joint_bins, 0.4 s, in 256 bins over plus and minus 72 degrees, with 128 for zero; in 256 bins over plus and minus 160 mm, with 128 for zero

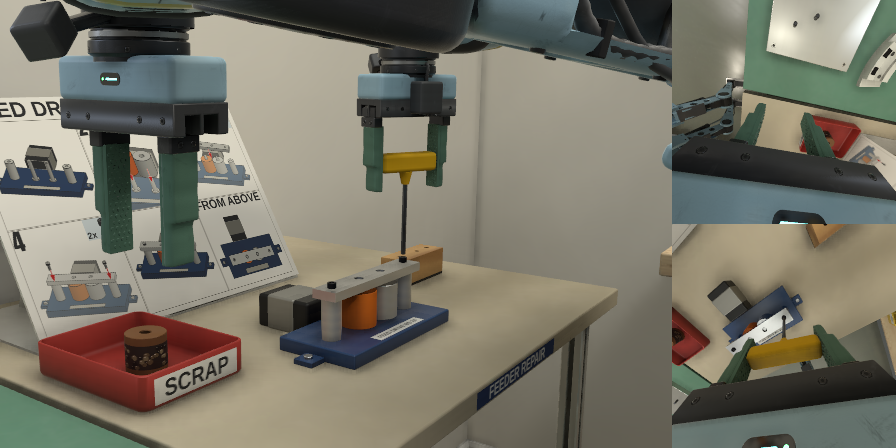R joints 124 22 -90 98 100 -92 101, 471 -55 173, 0 0 -100, -41 -91 -1, 79. L joints 134 72 -100 112 -81 96 -54, 434 390 182, 1 0 -100, 100 -6 1, 50. Torso joints 434. Base. Camera 55 748 289, 53 -83 -19, -84 -54 0

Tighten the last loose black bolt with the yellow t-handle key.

125 127 132 127 126 124 44 161 128 128 128 128 128 128 128 117 128 128 128 128
